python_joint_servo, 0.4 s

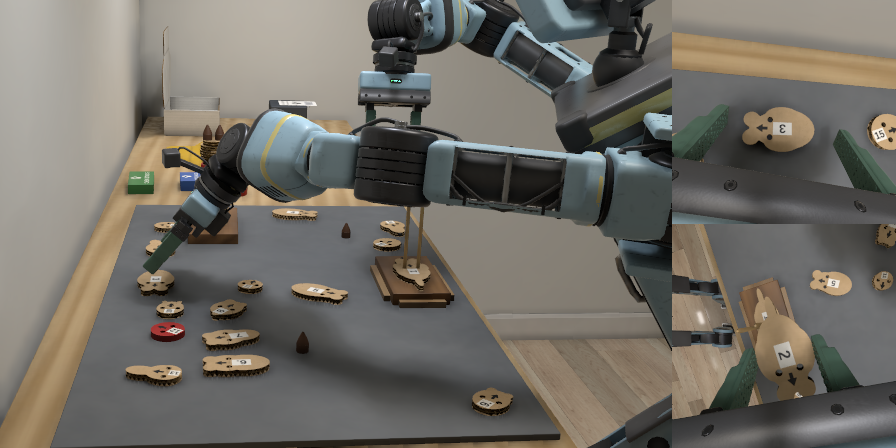R joints 151 30 -99 101 -54 76 -36, 460 -48 223, -8 30 -95, 97 25 0, 56. L joints 125 6 -105 49 -113 60 64, 788 102 66, 62 12 -78, 18 -98 0, 110. Torso joints 327. Base. Camera 272 1290 515, 19 -94 -30, -98 -21 4
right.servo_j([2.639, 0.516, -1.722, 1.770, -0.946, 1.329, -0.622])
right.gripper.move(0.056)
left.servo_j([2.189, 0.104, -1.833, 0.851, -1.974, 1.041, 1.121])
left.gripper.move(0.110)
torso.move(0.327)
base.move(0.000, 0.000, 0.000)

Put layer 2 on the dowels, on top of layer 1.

right.servo_j([2.647, 0.500, -1.713, 1.823, -0.949, 1.297, -0.560])
right.gripper.move(0.047)
left.servo_j([2.189, 0.105, -1.833, 0.852, -1.974, 1.041, 1.121])
